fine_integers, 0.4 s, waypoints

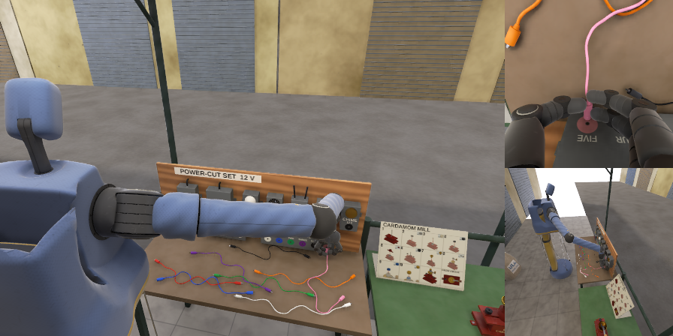R 679 -881 51, 14 -1 -99, 12 99 0, 2, tips 0 -15 159, 15 5 160, -15 13 161. Base. Camera -593 -644 1197, 88 11 -46, 11 -99 -1
67900,-88101,5136,1848,29980,-86,192,0,-1513,15869,1517,521,16027,-1517,1337,16104,0,0,0

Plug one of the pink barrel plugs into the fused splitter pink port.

68908,-88238,5103,1855,29976,-108,0,0,-804,15466,1517,15,15724,-1517,634,15704,0,0,-1
